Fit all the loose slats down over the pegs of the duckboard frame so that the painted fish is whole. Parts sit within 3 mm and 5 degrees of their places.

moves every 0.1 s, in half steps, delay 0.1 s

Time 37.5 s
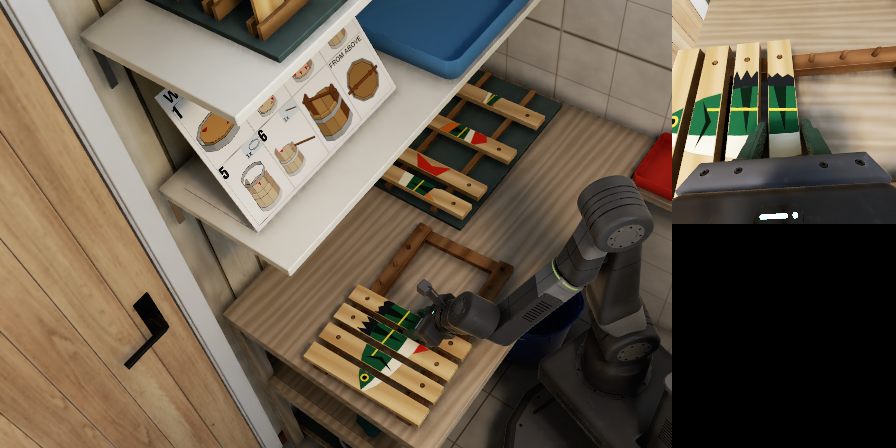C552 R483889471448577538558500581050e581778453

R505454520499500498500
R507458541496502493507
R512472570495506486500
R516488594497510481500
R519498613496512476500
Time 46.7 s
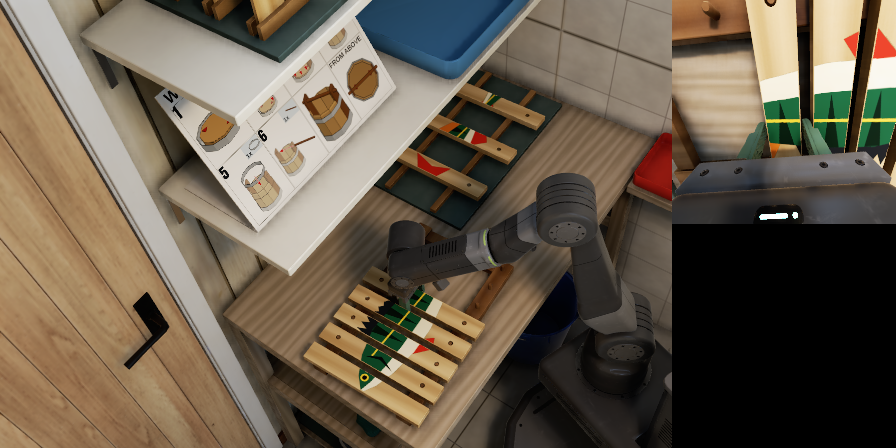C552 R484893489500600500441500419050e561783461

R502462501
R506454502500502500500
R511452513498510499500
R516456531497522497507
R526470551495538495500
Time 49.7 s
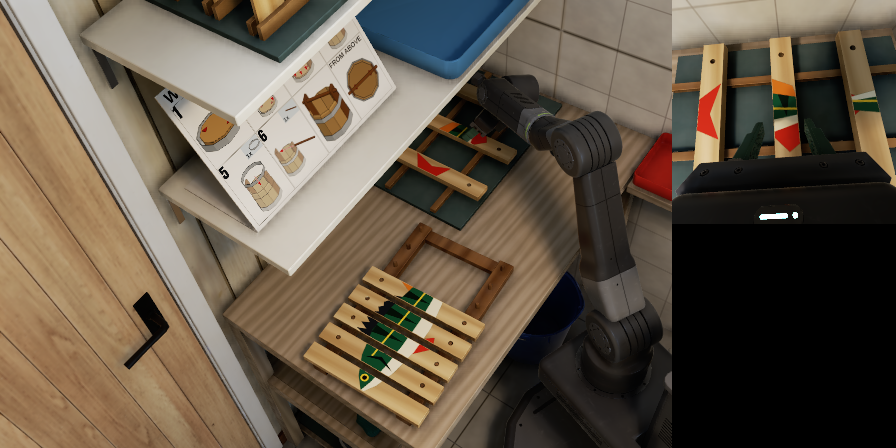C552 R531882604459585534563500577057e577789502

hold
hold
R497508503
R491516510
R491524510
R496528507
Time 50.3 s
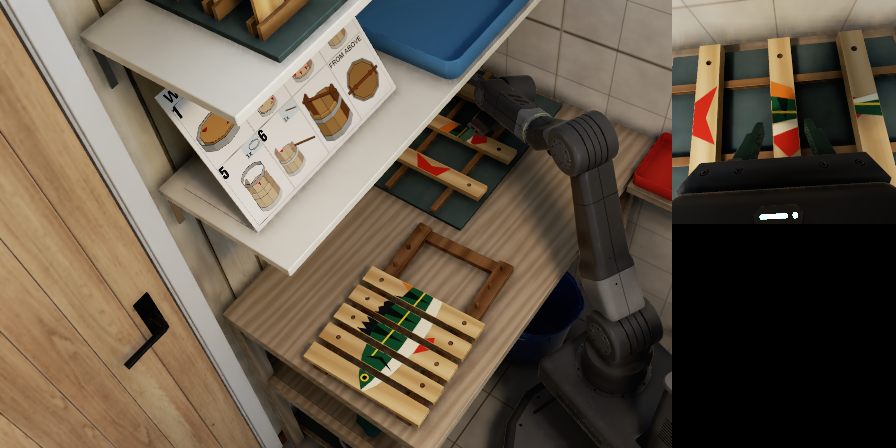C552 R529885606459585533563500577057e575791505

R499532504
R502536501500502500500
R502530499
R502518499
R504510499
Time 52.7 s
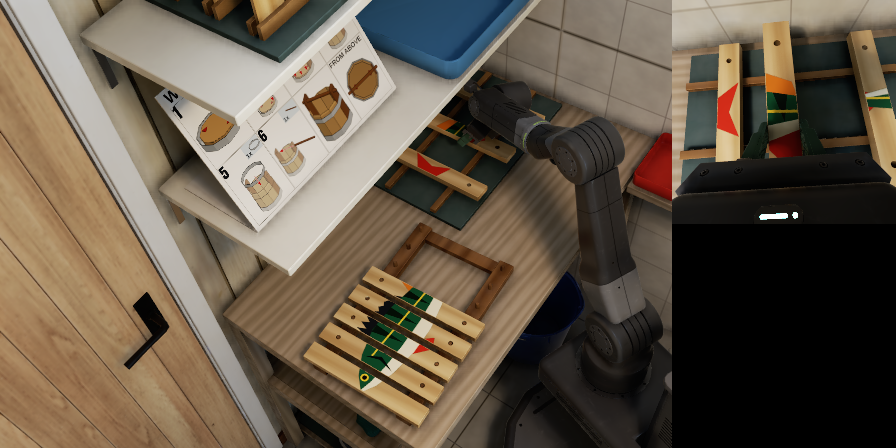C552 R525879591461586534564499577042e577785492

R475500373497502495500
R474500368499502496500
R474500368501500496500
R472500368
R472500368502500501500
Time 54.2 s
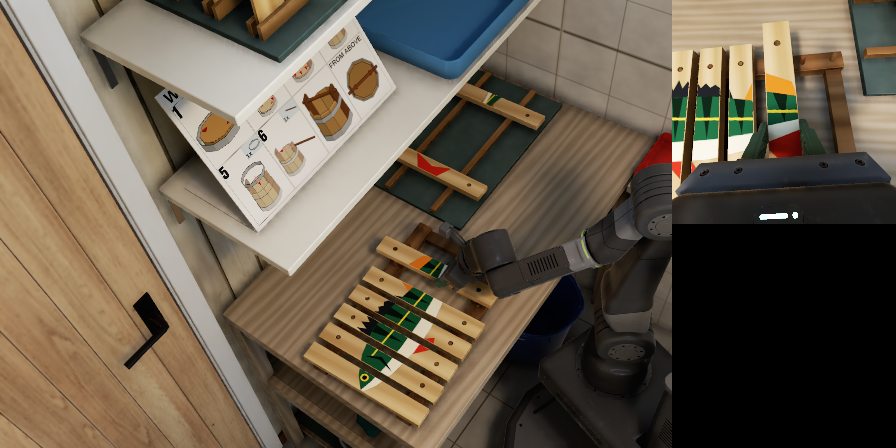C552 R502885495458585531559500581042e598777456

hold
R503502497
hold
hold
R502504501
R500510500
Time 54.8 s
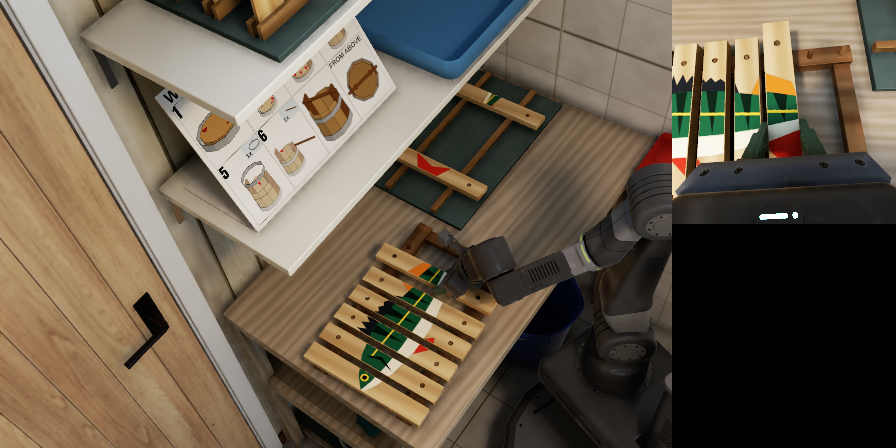C552 R502886494458585531559500581042e597777456

R500518500
R502524499
R504526499
R502528501
R502516501
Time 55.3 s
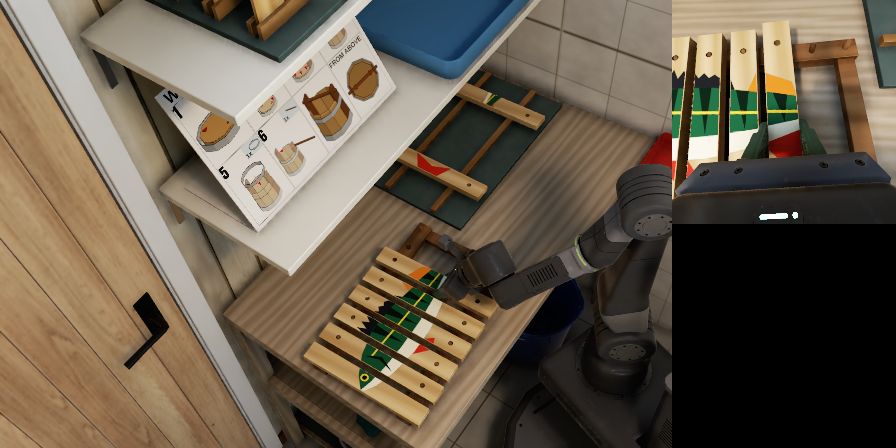C552 R501892494458585531559500580042e590777456

R502504499
hold
hold
R502504499500500500510
R502504499500500500508
hold
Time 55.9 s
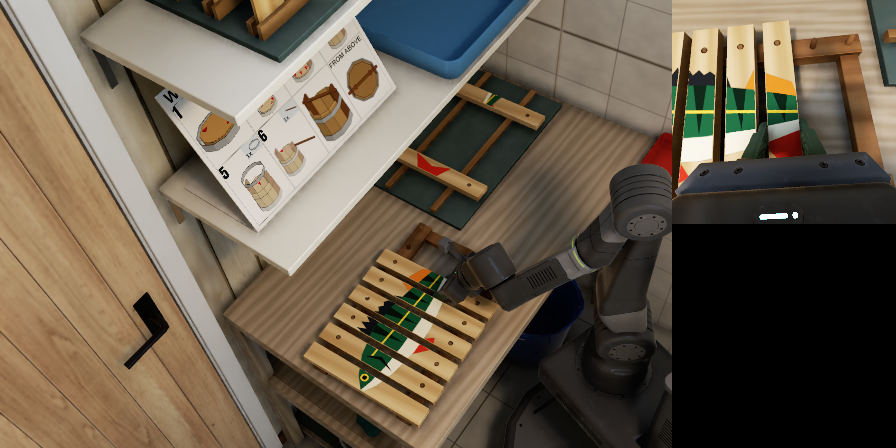C552 R501893494458585531559500581052e590777456

hold
hold
hold
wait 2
R504490499
R504478499
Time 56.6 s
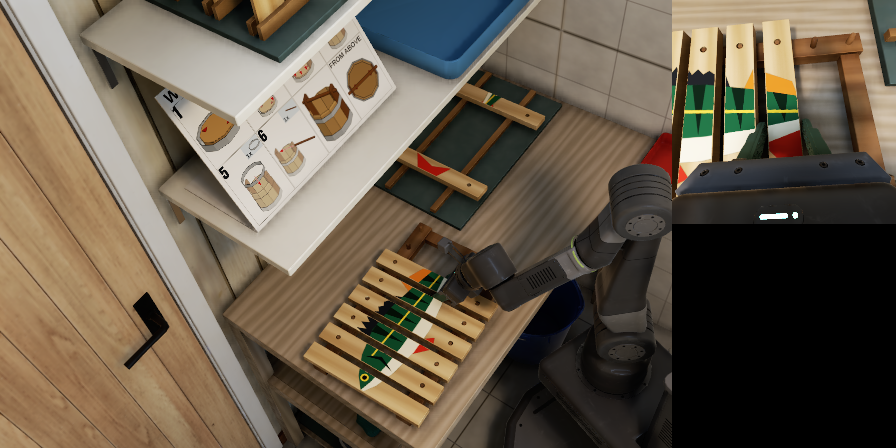C552 R501892494458585531559500581050e591777456

R502464501
R503454505
R511452520
R517456542499502498507
R526470571500506492500
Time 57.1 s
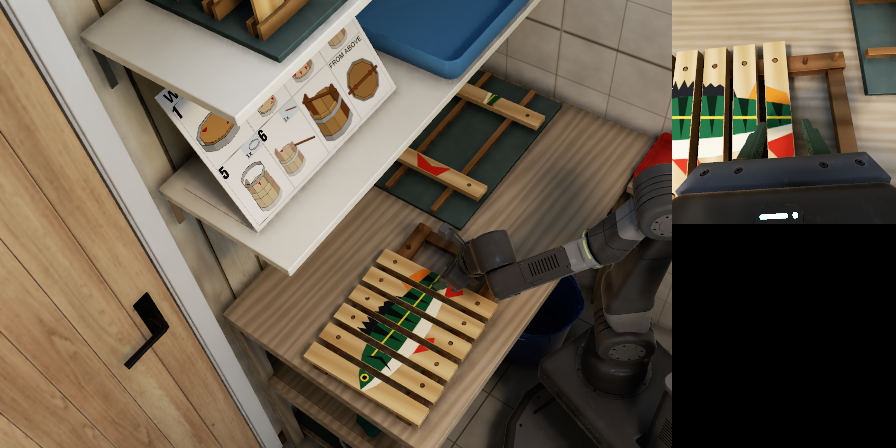C552 R503881499458585531560500580050e601777455

R536486595500508485500
R546496612499508481500
R551500624497508481500
R551502630493508479500
R553504633491508479500
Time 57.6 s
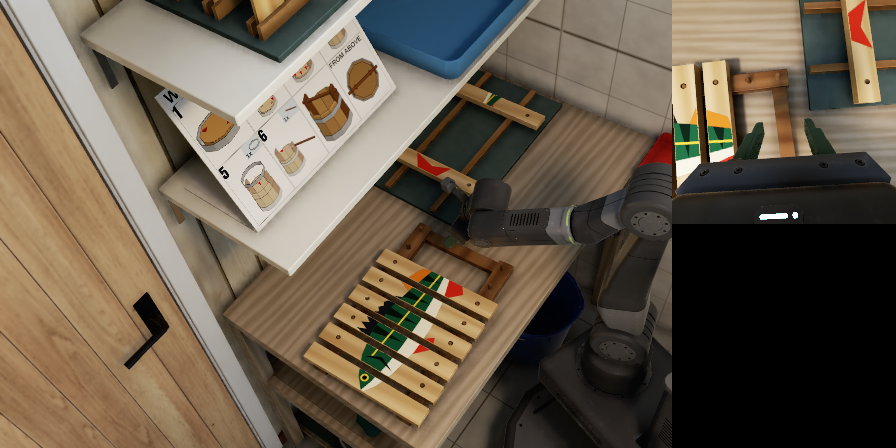C552 R514879529474592530564493577057e592777458

R553504633488506482500
R553504633486504484500
R551504632483502485500
R551504632483500487500
R551504632482498491500
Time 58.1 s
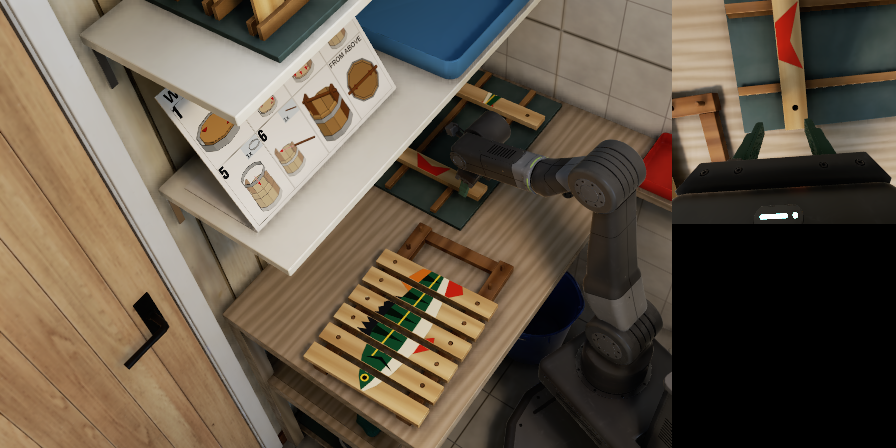C552 R527879565488598516565496576057e577781480

R549504630484498491500
R548504629486498492500
R548504627487498494500
R548504627491498495500
R548504627497500495500
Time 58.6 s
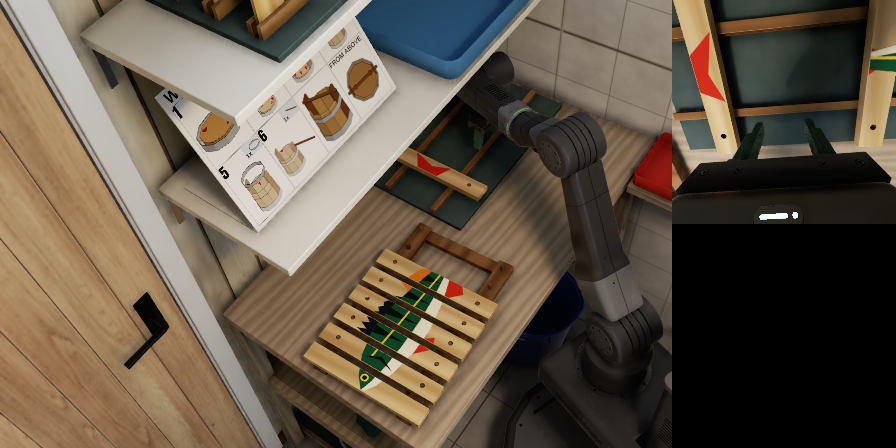C552 R540879600494600501563503578057e570796511

R547506625502502494500
R545510616504502495500
R538514597504502495500
R529514574501502496500
R519512545499500498500
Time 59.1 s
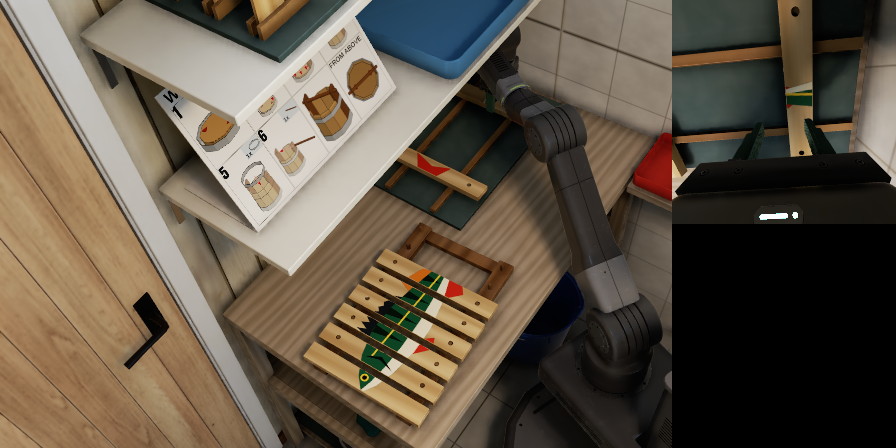C552 R551882629499600501564500577057e569817535

R511508522499500498500
R504502507
R504502501500500500500
hold
hold
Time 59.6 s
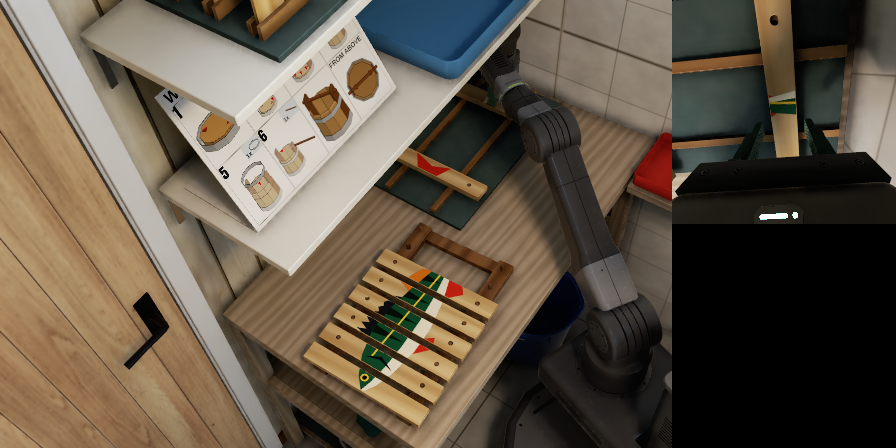C552 R552883632500600500564500577057e569821539

R502520499
R502536499
R502544499
R503540497
R503530497
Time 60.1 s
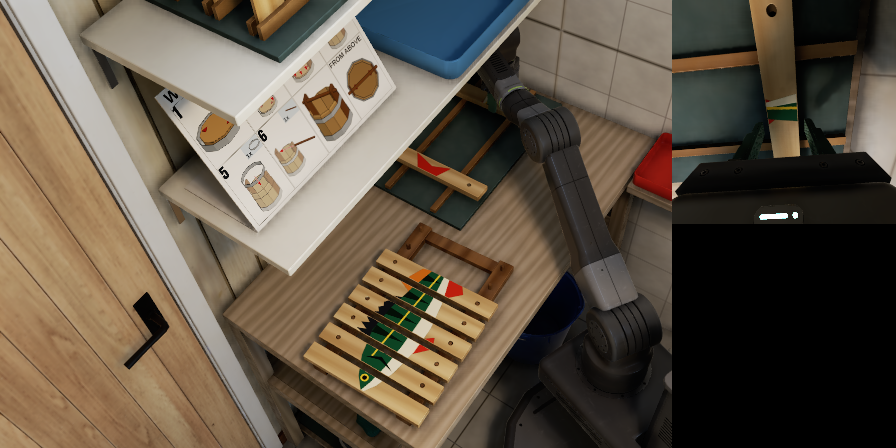C552 R552891632500600500564500577057e569822539

R502518499
R502510499
hold
hold
R503500497498500499472
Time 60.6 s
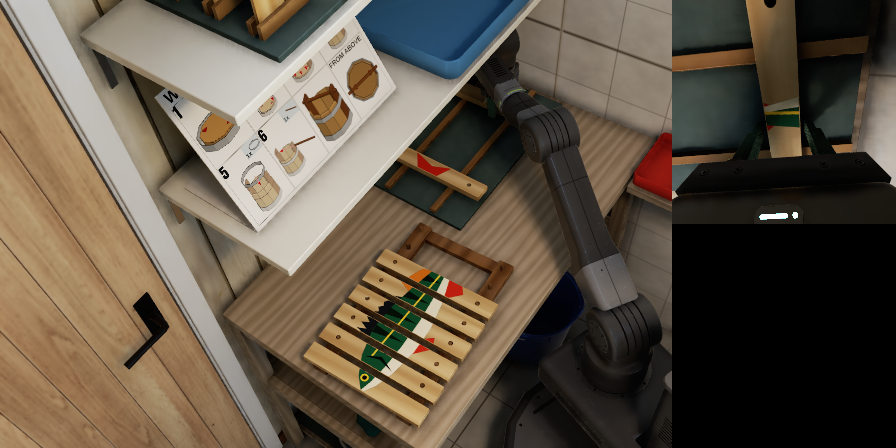C552 R552894632500600500564500577057e568823540

hold
R502502499
hold
hold
hold
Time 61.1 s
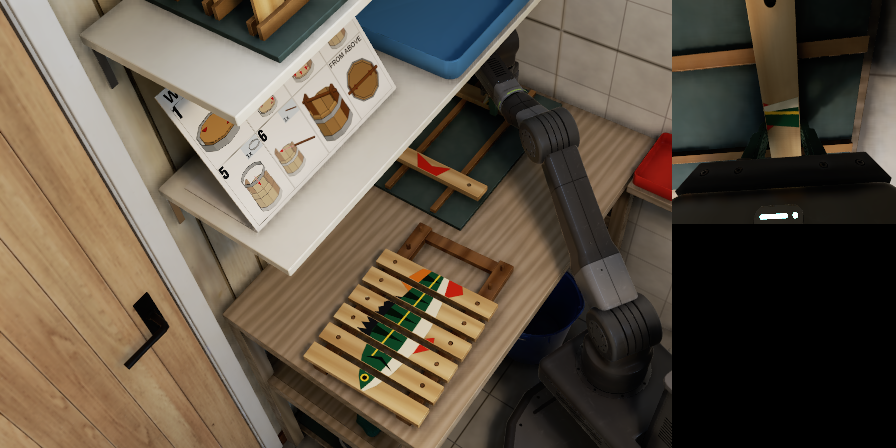C552 R552893632500600499564500577042e568823540

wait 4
R503502497
hold
hold
R502492499
R502482499
R503466497
R502456494502498501500
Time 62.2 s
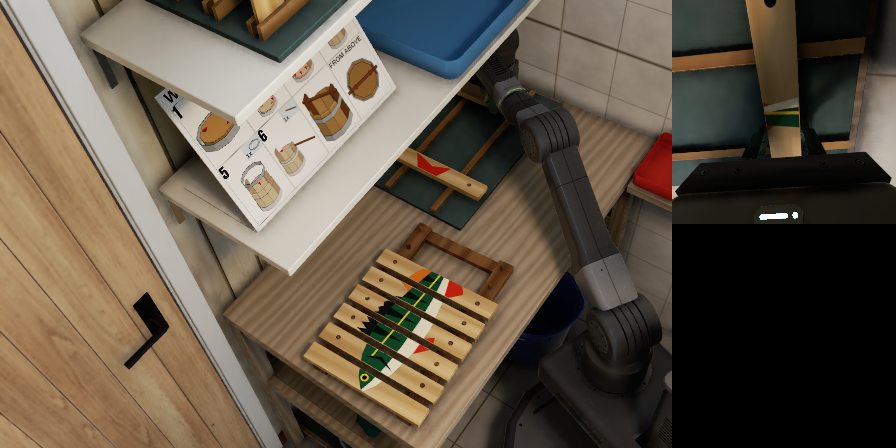C552 R552890632500600499564500577042e568822540

R495452480502488501500
R489456464500476500500
R480472443496462501500
R473486424492448500500
R465494409492436500500
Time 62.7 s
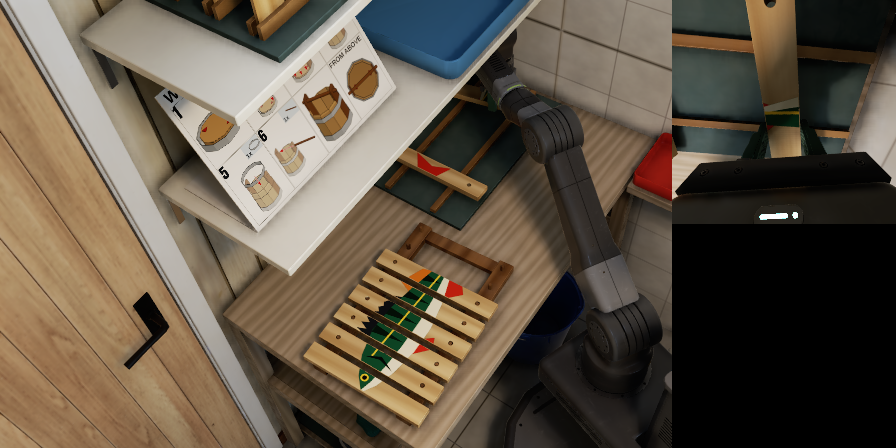C552 R547880620501600497539502592042e568811530

R463498401494430500500
R462500396496426501500
R462500396495422503500
R462500398497418503500
R462500398501418504500
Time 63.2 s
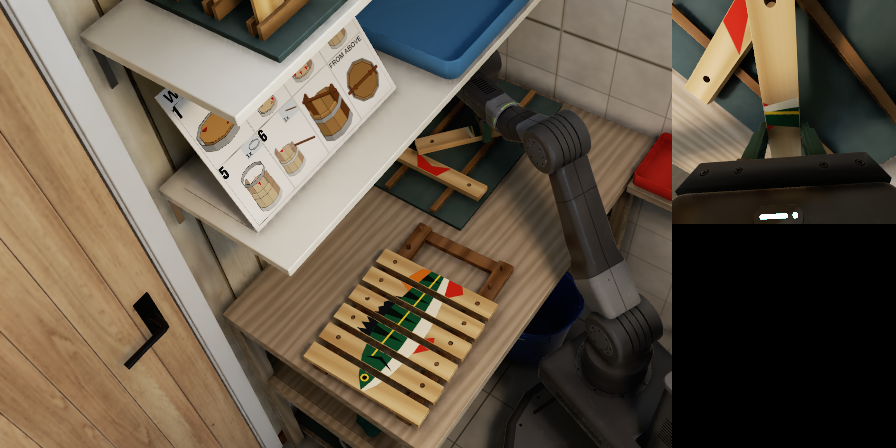C552 R535880593503600495468506595042e566796510

R462498396501418504500
R462498396501418504500
R462500398501418504500
R462500398501418504500
R462500398501418504500
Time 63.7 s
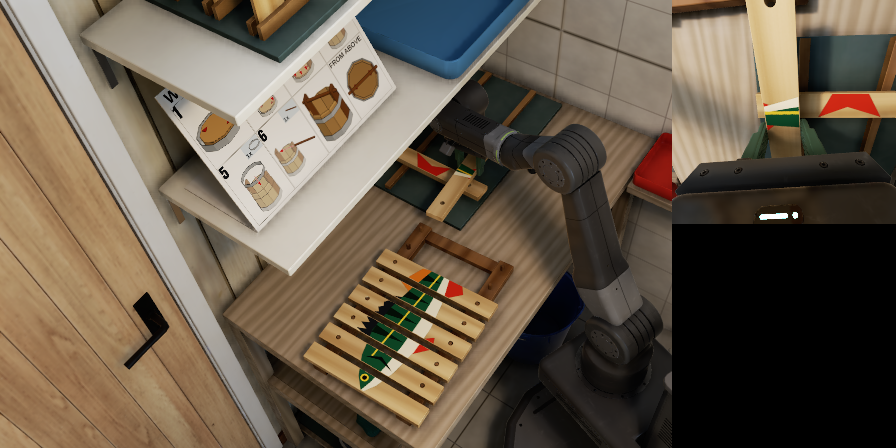C552 R524880564502600499410503544042e568786489

R462500398501420502500
R462502398501420502500
R460502398499418502500
R462502398499420502500
R461504400499424502500
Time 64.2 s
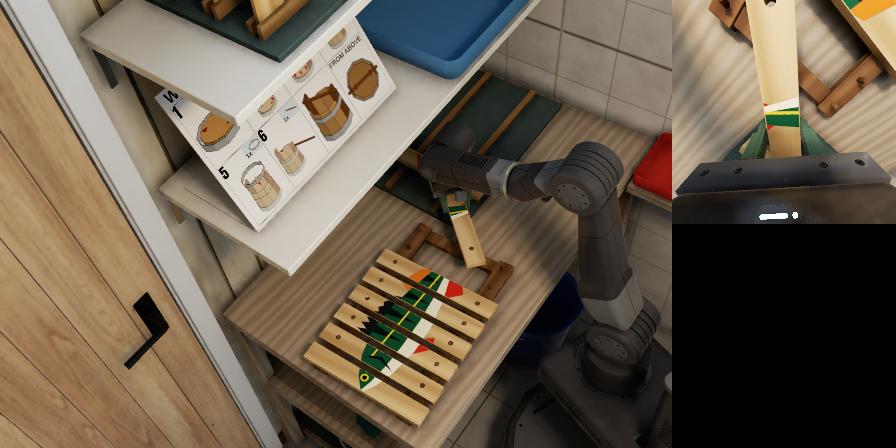C552 R512880536501600502405501469042e572781473

R462510403499430502500
R465518408498436501500
R472522422496446501500
R480526438496458499500
R490522462498474499500
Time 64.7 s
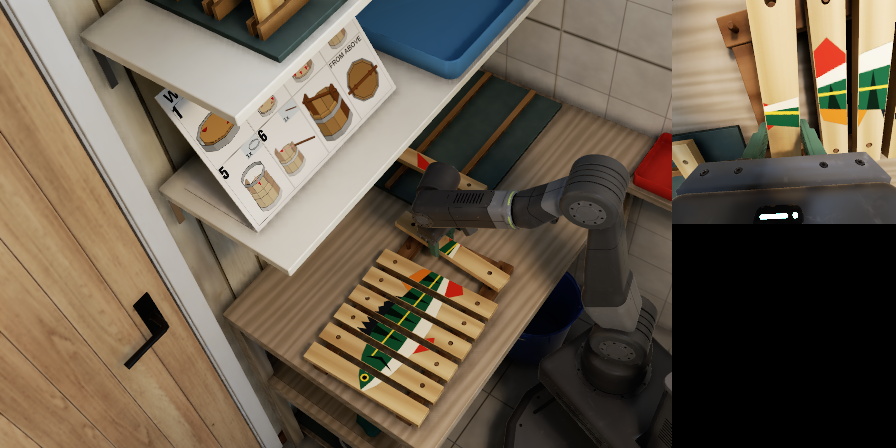C552 R503885514500600500436500423042e572780466

R495514480499488502500
R500506492499496502500
R502502499500498500500
hold
hold
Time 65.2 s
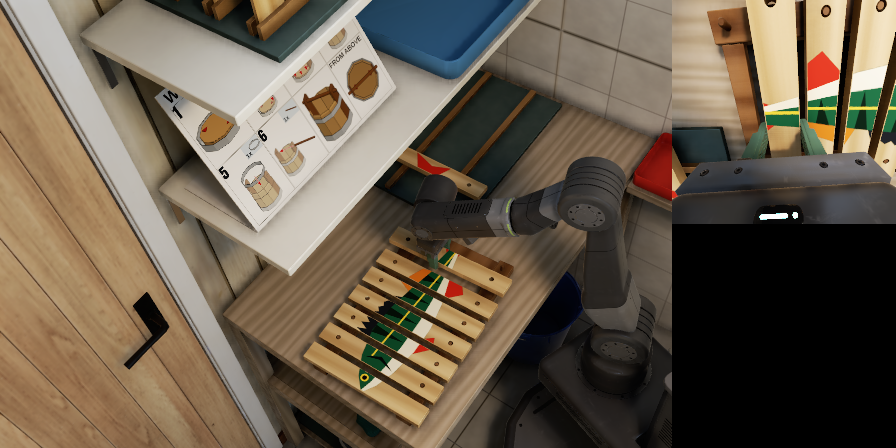C552 R502887511500600500441500419042e572780466

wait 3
R502498501
hold
hold
R504500499
hold
R502502501
R502506501
R502514501500502500500
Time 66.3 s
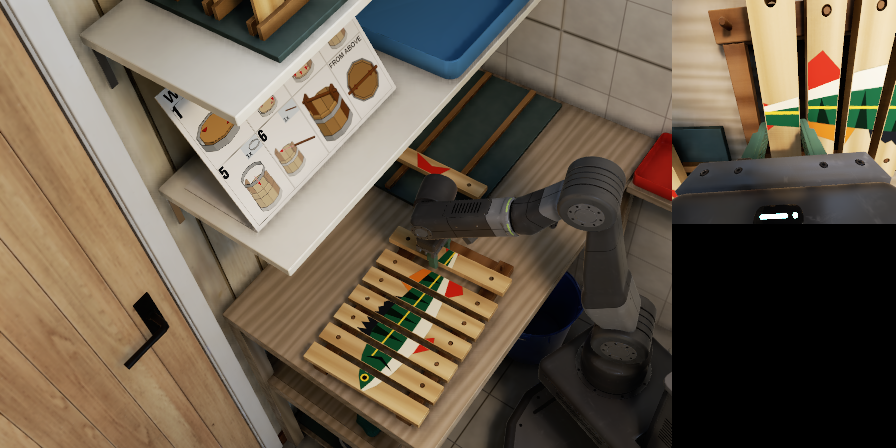C552 R501887512500600500441500419042e571780466

R504522501
R504526501
R502526499
R502522499
hold
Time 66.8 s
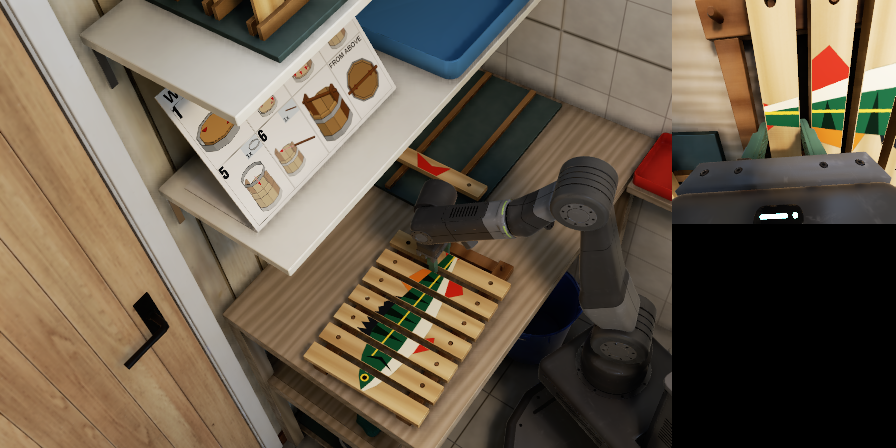C552 R501893512500600500441500420042e568781468

hold
R504504499500500500510
R504504499500500500508
hold
hold
hold
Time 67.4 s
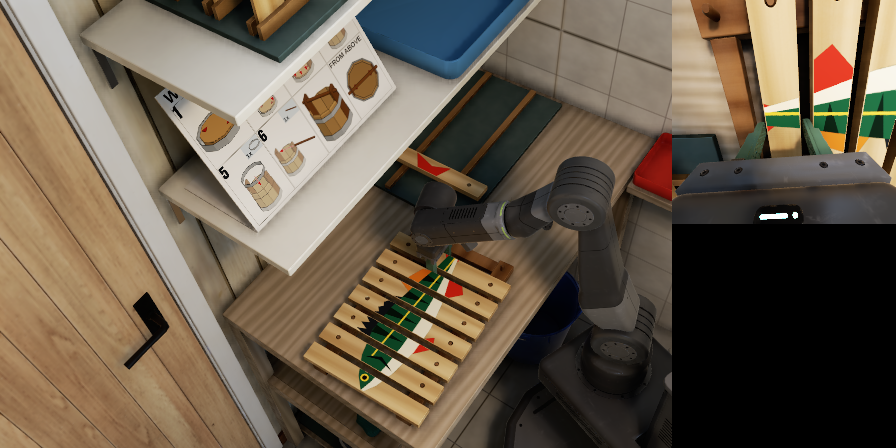C552 R502894512500600500441500420052e567781468

hold
hold
hold
hold
R502490501
R502478501
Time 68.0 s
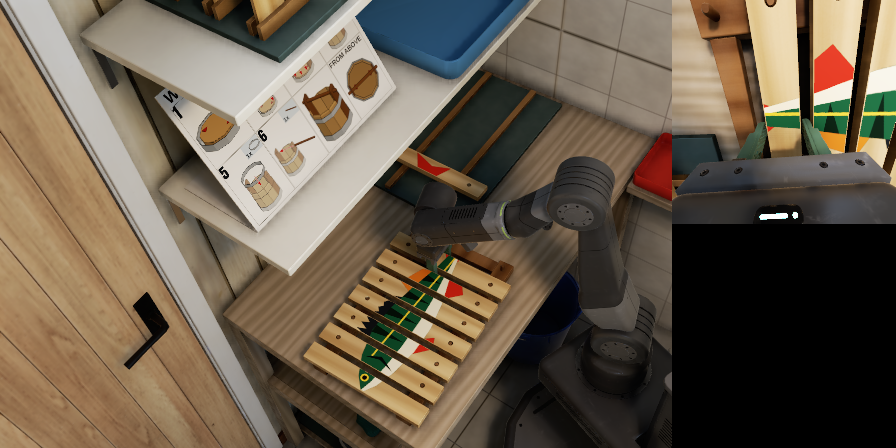C552 R502894512500600500441500420050e568781467

R502464499
R504454501500502500500
R504452507498510499500
R506456516497522497507
R509470527495538496500
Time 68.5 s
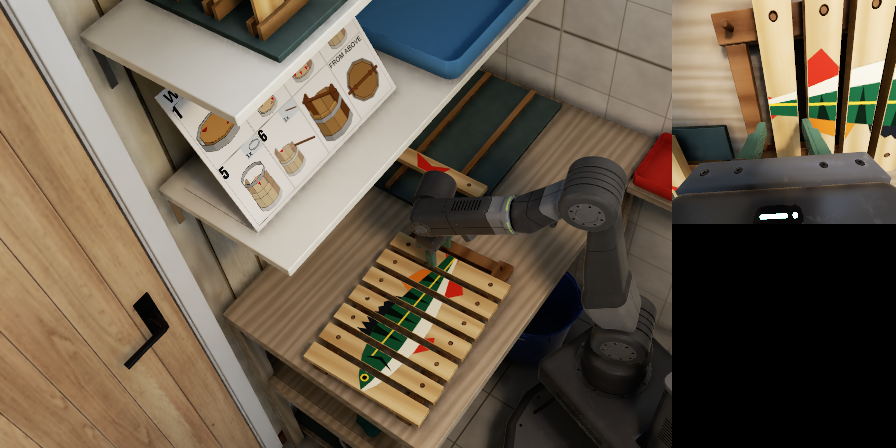C552 R502883513500600499436500423050e573780466

R511486536493552496500
R511496544491564495500
R512498547490572497500
R512500549490576499500
R510500548489578501500
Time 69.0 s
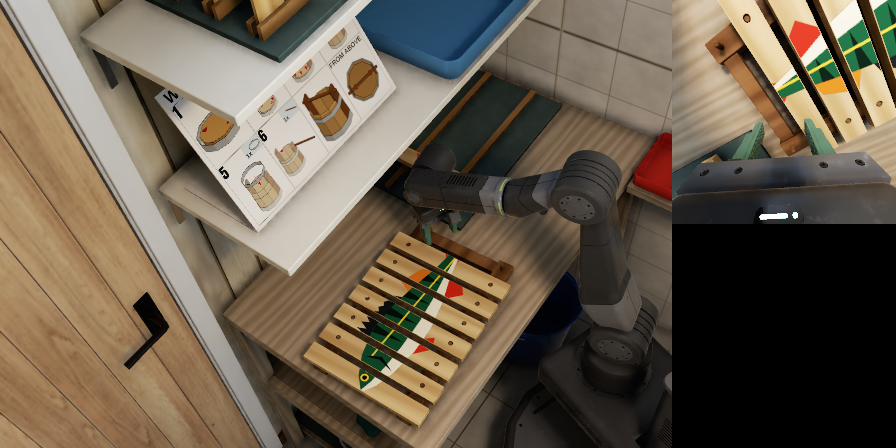C552 R504879524500600491405498470057e569781473

R507502550491582504500
R507502550490584506500
R507500552490584508500
R506500554492584508500
R506500554492584508500
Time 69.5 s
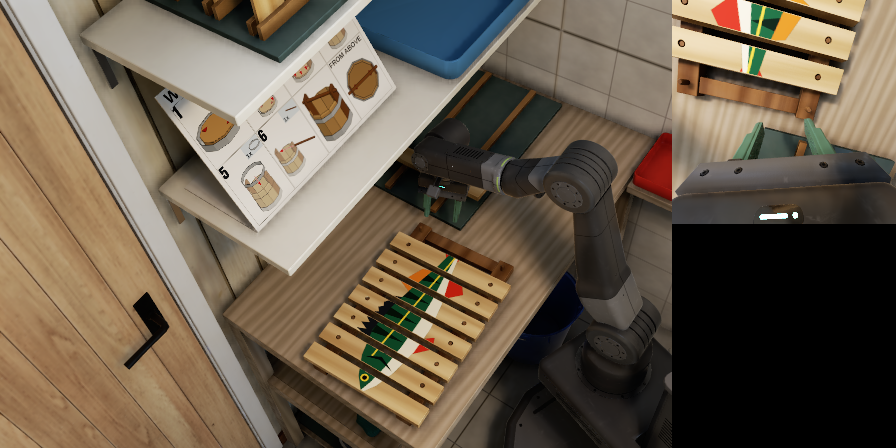C552 R505879538486598485412494547057e570783480

R506500554491584510500
R506500555492584512500
R507500558494584513500
R507498558494582515500
R506498560495580517500
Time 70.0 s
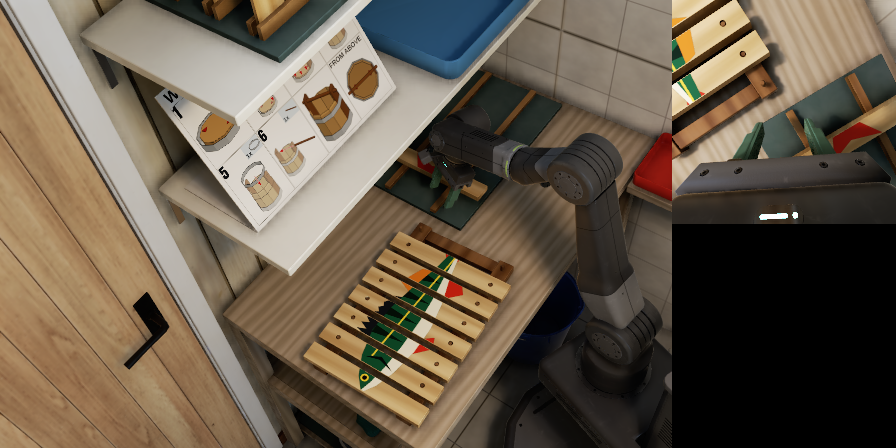C552 R506879554467595497473493596057e573783483

R508500560497578518500
R511500559497574518500
R509502556499566518500
R510508555500558516500
R511512544500548515500
